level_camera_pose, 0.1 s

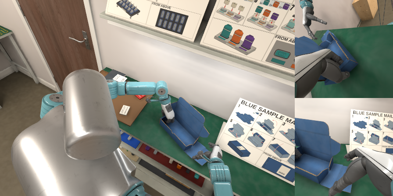R 303 830 388, -34 81 47, 81 0 59, 96, tips 15 -13 123, 21 106 124, 4 106 126. L 141 891 619, -3 98 22, -59 -19 78, 5, tips 15 -37 123, 21 -57 125, 3 -57 124. Base. Camera 1741, 3 75 66, 100 -3 0
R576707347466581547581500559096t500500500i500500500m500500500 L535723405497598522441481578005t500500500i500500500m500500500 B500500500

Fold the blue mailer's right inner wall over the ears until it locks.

R576709338466581547581500559091t500509501i500492501m500493499 L535723405497598522441480578000t502480491i500506497m501507496
